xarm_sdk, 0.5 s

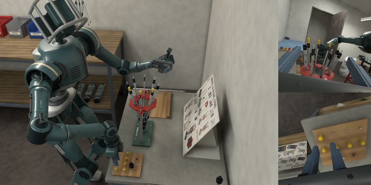R 427 -303 79, 10 2 -100, -18 98 0, 24. L 501 160 344, -14 -96 23, -99 15 1, 100. Base. Camera 828 -1162 1149, -25 78 -58, 95 30 -2
right.set_servo_cartesian([426.6, -303.3, 79.0, 179.8, 5.6, -169.5])
right.set_gripper_position(186)
left.set_servo_cartesian([500.9, 160.3, 344.0, 3.1, -76.7, 78.5])
left.set_gripper_position(773)
base.move(0.0, 0.0, 0.0)

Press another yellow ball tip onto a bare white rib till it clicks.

right.set_servo_cartesian([423.6, -312.5, 57.1, 180.1, 5.8, -169.6])
left.set_servo_cartesian([500.9, 160.5, 344.0, 3.0, -76.7, 78.5])
base.move(-0.1, 0.1, 0.0)
